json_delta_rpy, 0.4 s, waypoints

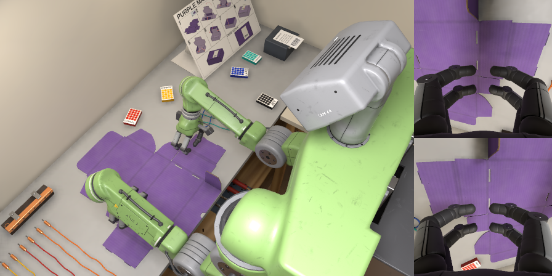R 511 -165 874, -1 22 -98, -1 98 22, 20, tips 18 -18 130, 18 18 131, -18 18 130, -18 -18 130. L 509 131 873, -1 -21 -98, 0 98 -21, 20, tips 18 18 130, 18 -18 130, -18 -18 130, -18 18 131. Base. Camera 1 453 2043, 33 -48 -81, -83 -56 0

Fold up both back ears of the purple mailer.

{"right": {"position": {"x": 81.3, "y": -28.3, "z": -37.8}, "rotation": {"roll": -0.4, "pitch": -0.6, "yaw": -0.1}, "thumb": {"thumb_x": 0.0, "thumb_y": 0.2, "thumb_z": -0.3}, "index": {"index_x": 0.0, "index_y": 0.0, "index_z": 0.1}, "middle": {"middle_x": 0.0, "middle_y": -1.0, "middle_z": -0.8}, "ring": {"ring_x": 0.0, "ring_y": 0.0, "ring_z": -0.2}}, "left": {"position": {"x": 79.4, "y": 29.8, "z": -37.8}, "rotation": {"roll": 0.4, "pitch": -0.6, "yaw": 0.1}, "thumb": {"thumb_x": 0.0, "thumb_y": -0.2, "thumb_z": -0.1}, "index": {"index_x": 0.0, "index_y": -0.1, "index_z": -0.1}, "middle": {"middle_x": 0.0, "middle_y": -0.1, "middle_z": -0.1}, "ring": {"ring_x": 0.0, "ring_y": -0.2, "ring_z": -0.1}}, "base": {"forward": -0.2, "left": 0.0, "turn_left": 0.0}}
